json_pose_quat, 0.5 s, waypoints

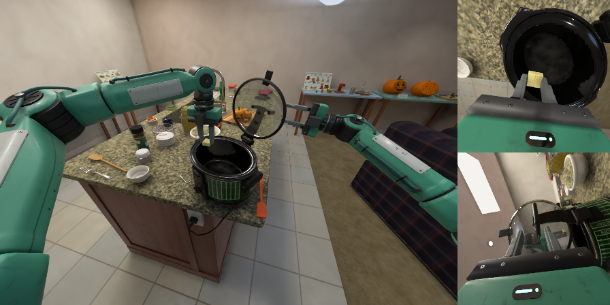R 734 -101 290, 27 96 10, -12 14 -98, 44. L 627 185 207, -1 1 -100, -13 -99 0, 30. Base. Camera 144 15 489, 82 15 -56, 18 -98 0
{"right": {"position": [0.734, -0.101, 0.290], "rotation": [0.741, -0.655, 0.145, -0.045], "gripper": 0.044}, "left": {"position": [0.627, 0.185, 0.207], "rotation": [0.003, -0.998, 0.065, 0.004], "gripper": 0.030}, "base": [0.000, 0.000, 0.000]}

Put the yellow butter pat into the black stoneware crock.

{"right": {"position": [0.743, -0.071, 0.289], "rotation": [0.740, -0.655, 0.145, -0.045]}, "left": {"position": [0.633, 0.141, 0.102], "rotation": [0.000, -0.997, 0.078, 0.001], "gripper": 0.029}}
